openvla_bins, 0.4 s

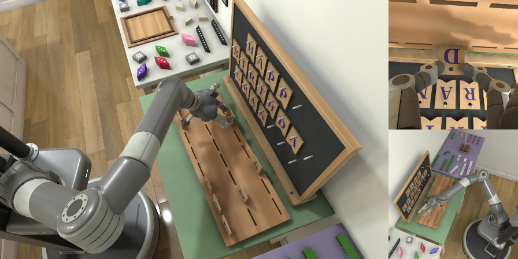R 118 -60 934, 67 17 72, -36 -78 52, 30, tips 0 -28 175, 30 121 160, 0 25 178, -30 120 160. Base. Camera 851, -8 -53 -85

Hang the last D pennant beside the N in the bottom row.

127 129 127 128 128 128 25 128 128 128 128 126 129 128 128 128 128 127 129 128 128 128
